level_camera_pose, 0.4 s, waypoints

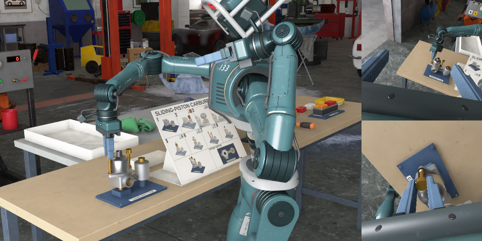R -253 493 1546, 0 100 0, -49 0 87, 19. L 74 147 1243, -86 29 42, 46 6 89, 110. Base. Camera 659, -1 24 97, 100 2 0
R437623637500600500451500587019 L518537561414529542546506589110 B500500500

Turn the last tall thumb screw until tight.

R437623637499600500538500593000 B500499500
